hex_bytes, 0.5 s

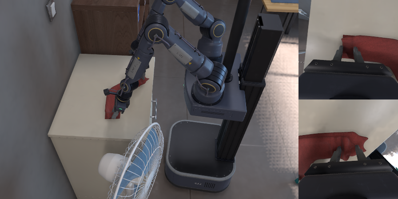R -55 1079 1190, -1 100 0, 80 1 60, 45. L -178 1077 922, -40 92 -2, -5 0 100, 33. Base. Camera 1323, 0 73 69, 100 0 0

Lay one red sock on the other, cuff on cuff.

8048587FD80080080097C7FF7CA7FF800800800B2F800800800
